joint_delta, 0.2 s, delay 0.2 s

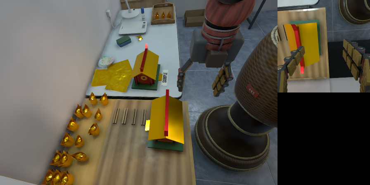R joints -3 3 33 106 0 38 -66, 497 24 250, 1 0 -100, -93 37 -1, 90. Torso joints 264. Base. Camera 691 246 605, -3 -59 -80, -96 23 -13

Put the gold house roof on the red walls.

R500514478515500496499500 B500500500
